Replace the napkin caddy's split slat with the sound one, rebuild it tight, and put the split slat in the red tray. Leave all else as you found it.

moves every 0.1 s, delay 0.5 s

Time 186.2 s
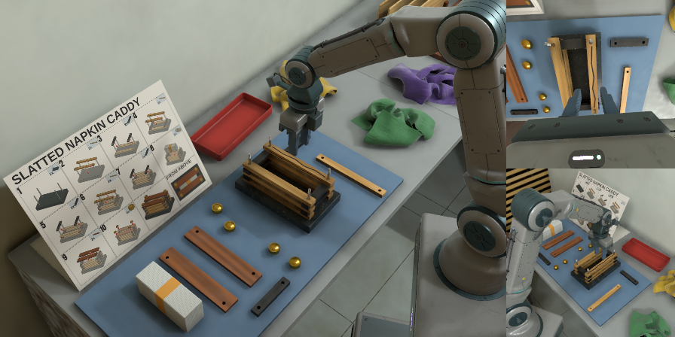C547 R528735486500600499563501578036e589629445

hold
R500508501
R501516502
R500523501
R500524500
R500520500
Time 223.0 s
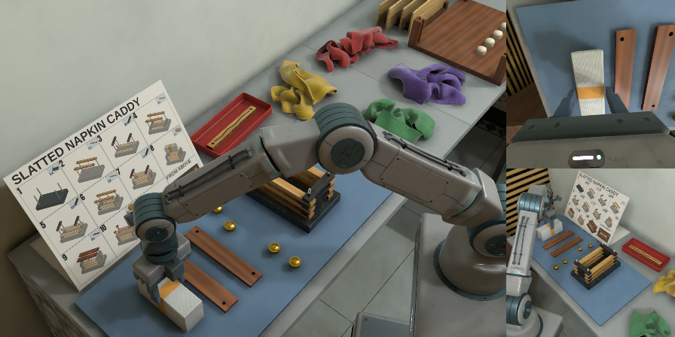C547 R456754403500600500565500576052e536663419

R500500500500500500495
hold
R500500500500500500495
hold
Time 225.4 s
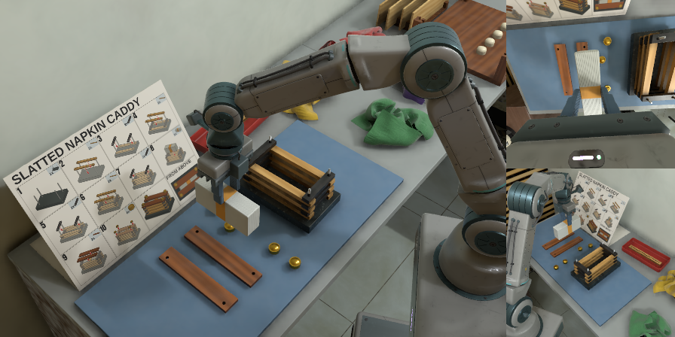C547 R491720443499600500564500577039e574631433

R534500541
R530501535
R523503528501499500500
R514505517
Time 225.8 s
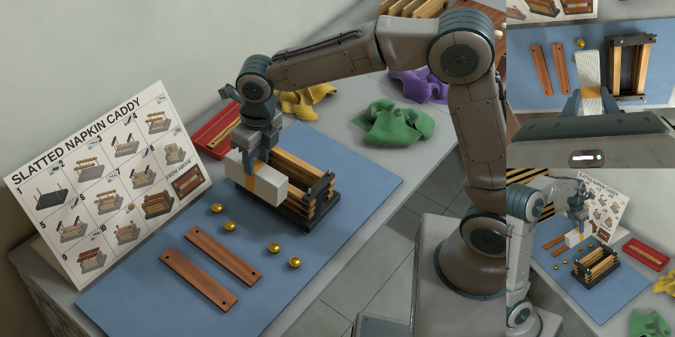C547 R504719458500600500563500577039e582628435

R506507507
R501505501
hold
hold
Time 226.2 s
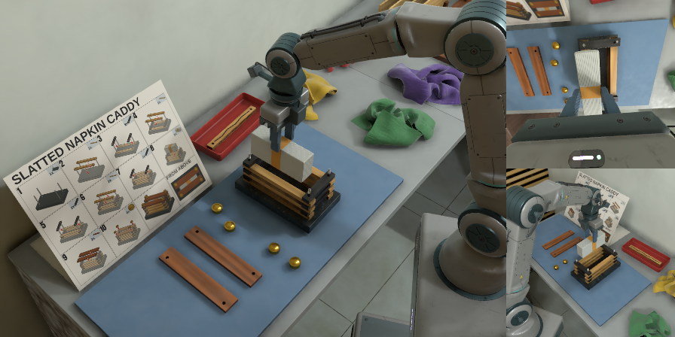C547 R520719477500600499563500577039e591626438

R501509500
R501520500
R501532500
R500539499500501500500
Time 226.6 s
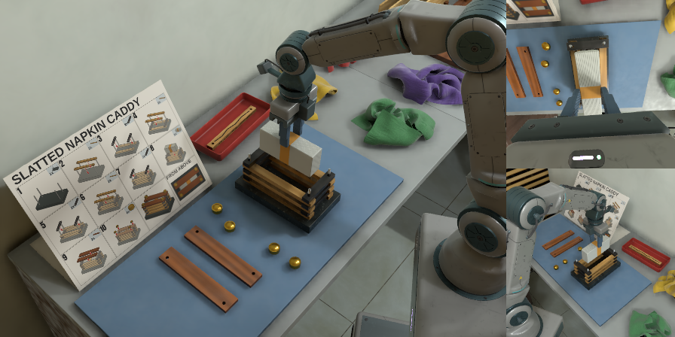C547 R522722480500600500563500578039e591626439

R500540499
R500536500500500500500
R500528500
R500519500
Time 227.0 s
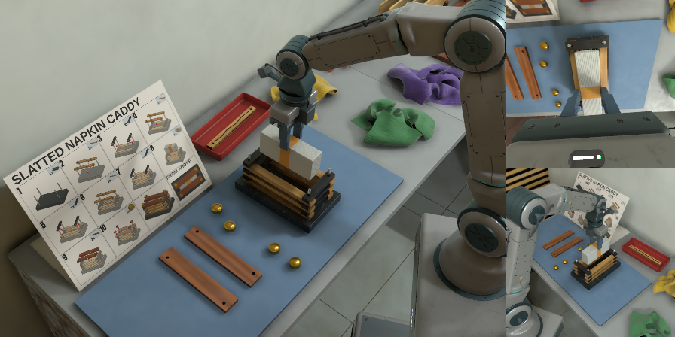C547 R523726480500600500563500578039e589627440

R501509500
hold
hold
hold
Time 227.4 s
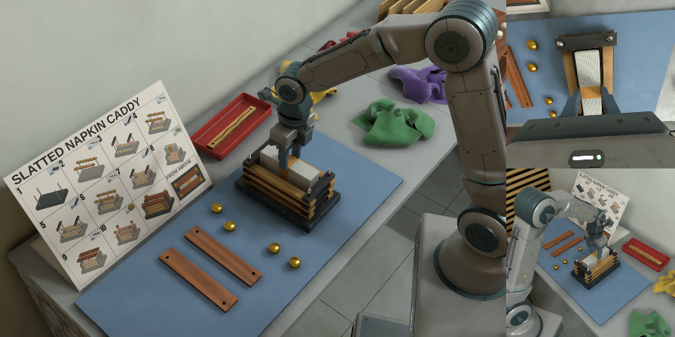C547 R522742479500600500563500577039e583630445

R500500500500500500523
hold
hold
hold
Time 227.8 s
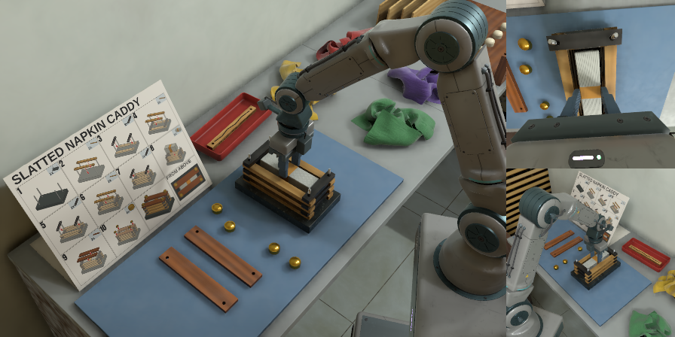C547 R523747479500600500563500578039e581632447

R500498500
R500487500
R499474499
R496463496
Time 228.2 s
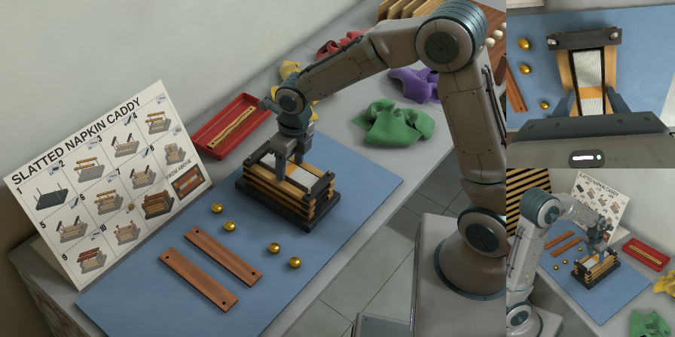C547 R523747479500600500563500578062e581632447

R491461489
R479473476
R469490463
R463500457
R463502456500501500500
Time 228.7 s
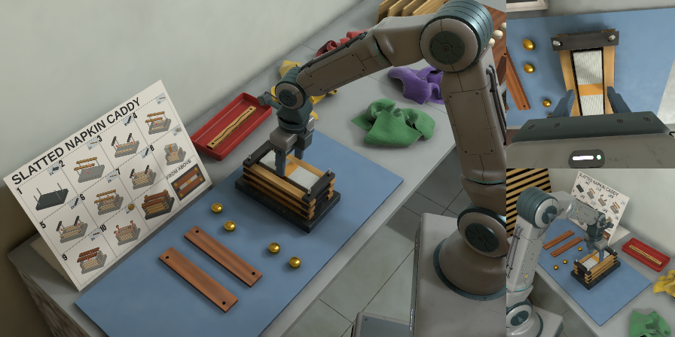C547 R522740479500600500563500578062e585629443

R464503456e478509496
R464505457499501500500
R463507457
R463509457
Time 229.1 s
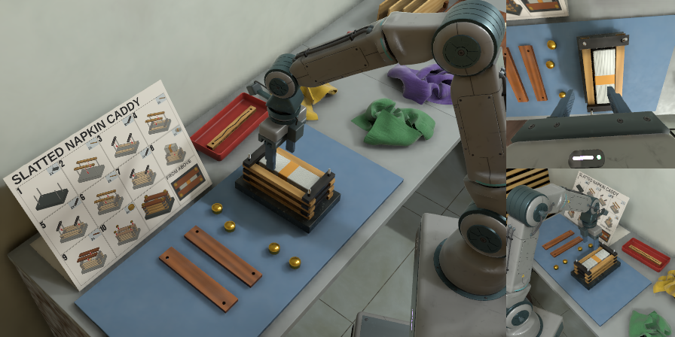C547 R512730468500600500563500578062e582629438

R464513457
R465516459500501501500
R467521461
R469527463
